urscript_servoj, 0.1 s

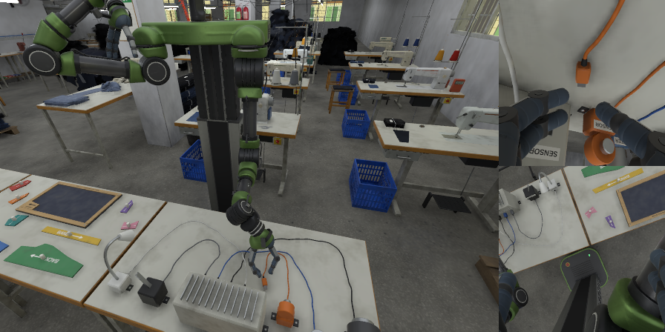R joints 47 96 141 -48 104 36, 239 -232 1528, 28 -1 -96, -32 -94 -8, 126, tips 0 -75 146, 12 74 147, -12 74 147. L joints 6 6 87 -48 -78 -61, 590 374 869, 50 18 -85, -34 94 0, 26, tips 0 22 145, 12 -21 147, -12 -21 146. Torso joints 701. Base. Camera 1058 434 1646, -81 -19 -56, -21 98 -2
servoj([0.8166, 1.6756, 2.4658, -0.8331, 1.8200, 0.6370]) # right
rq_move(0) # right
set_thumb([0.000, -0.075, 0.146]) # right
set_index([0.012, 0.074, 0.147]) # right
set_middle([-0.012, 0.074, 0.147]) # right
servoj([0.1095, 0.1087, 1.5234, -0.8311, -1.3634, -1.0582]) # left
rq_move(203) # left
set_thumb([0.000, 0.022, 0.145]) # left
set_index([0.012, -0.021, 0.147]) # left
set_middle([-0.012, -0.021, 0.146]) # left
set_torso([0.701])
set_base([0.000, 0.000, 0.0000])

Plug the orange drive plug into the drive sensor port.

servoj([0.1149, 0.1447, 1.4828, -0.8124, -1.4010, -1.0933]) # left
set_thumb([0.000, 0.023, 0.145]) # left
set_index([0.012, -0.022, 0.147]) # left
set_middle([-0.012, -0.022, 0.146]) # left
set_base([0.000, 0.000, -0.0002])
